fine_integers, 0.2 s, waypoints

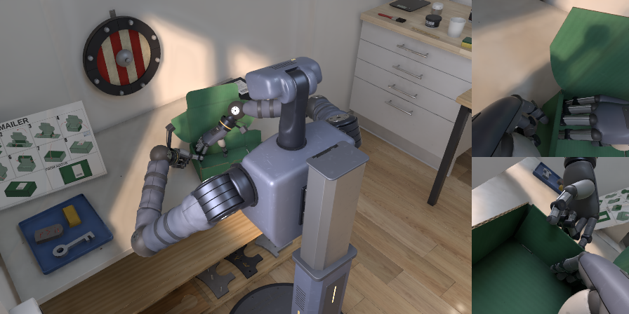R 562 -51 21, 2 11 -99, 17 98 12, 96, tips 17 -11 122, 21 105 124, 4 103 126, -12 106 122, -28 105 102. L 543 31 78, -19 -84 -50, -90 -6 44, 43, tips 15 -11 124, 14 -94 124, 6 -44 74, -10 -40 66, -21 -39 60. Base. Camera -621 634 1143, 64 -43 -64, -58 -81 -3
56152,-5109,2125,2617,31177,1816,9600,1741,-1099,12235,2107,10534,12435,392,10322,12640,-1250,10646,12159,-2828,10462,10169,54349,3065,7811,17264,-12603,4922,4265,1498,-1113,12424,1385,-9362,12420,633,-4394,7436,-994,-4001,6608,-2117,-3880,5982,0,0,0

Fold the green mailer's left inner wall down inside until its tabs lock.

56629,-3692,2168,1204,31391,1978,9590,1511,-754,12273,2112,10523,12404,-293,13470,11305,-1039,12520,11309,-2820,10431,10227,53120,527,8005,16348,-12840,4716,2764,1493,-1126,12425,2158,-5164,11888,634,-4394,7367,-999,-3995,6592,-2087,-3874,5990,5,2,0
